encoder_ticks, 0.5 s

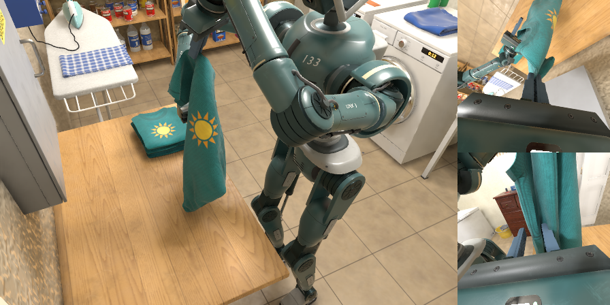R joints 87 60 -115 118 6 36 -121, 352 -51 294, -8 99 -13, 100 9 1, 33. L joints 110 18 -58 92 -76 102 -157, 399 -6 565, 20 -38 -90, 87 49 -1, 3. Torso joints 487. Base. Camera 641 690 928, -31 -67 -68, -91 42 0
3041,2726,739,3387,2115,2454,677,33,3294,2258,1391,3098,1184,3209,258,3,487,0,0,2048

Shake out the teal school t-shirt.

3041,2726,739,3387,2115,2454,677,33,3295,2258,1391,3098,1184,3210,257,5,487,0,0,2048
